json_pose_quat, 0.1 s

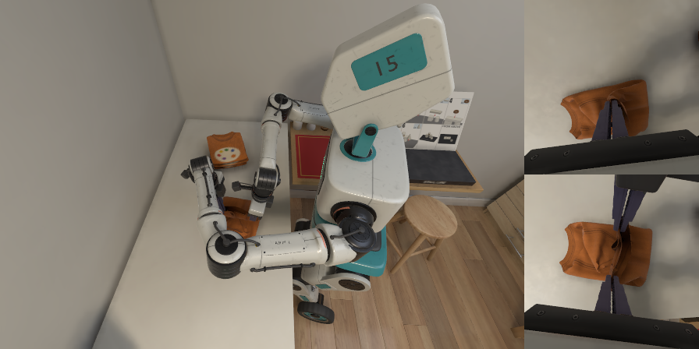R 351 118 868, 18 -3 -98, 8 -100 4, 4. L 480 128 868, -11 -5 -99, 8 -100 4, 4. Base. Camera 197 559 1675, 17 -62 -77, -96 -29 1
{"right": {"position": [0.351, 0.118, 0.868], "rotation": [0.017, 0.995, 0.041, 0.087], "gripper": 0.004}, "left": {"position": [0.480, 0.128, 0.868], "rotation": [0.022, 0.997, 0.040, -0.054], "gripper": 0.004}, "base": [0.000, 0.000, 0.000]}

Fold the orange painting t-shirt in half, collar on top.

{"right": {"position": [0.351, 0.123, 0.856], "rotation": [0.009, 0.995, 0.041, 0.088], "gripper": 0.002}, "left": {"position": [0.480, 0.133, 0.857], "rotation": [0.014, 0.998, 0.040, -0.051], "gripper": 0.001}}
